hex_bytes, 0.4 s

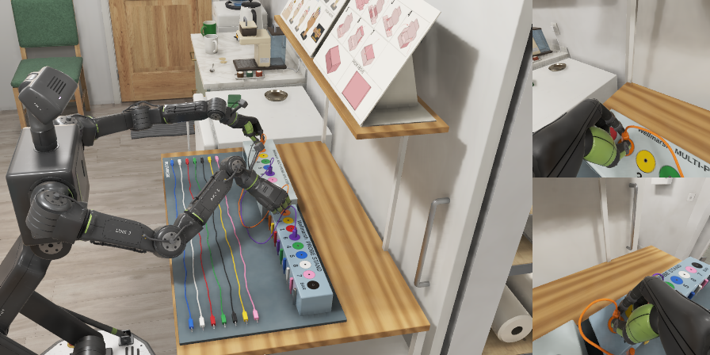R 78 1033 1450, 37 82 44, 76 0 -65, 0, tips 15 36 124, 16 57 126, 7 45 62, -10 43 56, -22 42 51. L -1 1034 1856, 51 82 -27, -45 -1 -89, 0, tips 15 -37 123, 16 -59 125, 7 -45 63, -11 -43 56, -22 -42 51. Base. Camera 1148, 1 54 84, 100 -2 0

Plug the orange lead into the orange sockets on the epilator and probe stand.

7C980883C800800800FFC80A8527DC8147B37D88008008008008008008008008007C380184E800800800FF58057EE7F48018227F8800800800800800800800800800800800800
